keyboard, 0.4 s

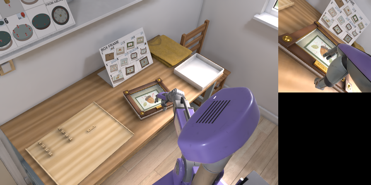R 220 1320 1118, 0 100 1, -54 0 84, 70, tips 15 5 122, 24 90 123, 6 90 123, -8 31 78, -18 32 70. Base. Camera 1390, 5 73 68, 100 -6 0

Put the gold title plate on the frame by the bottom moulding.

> r79
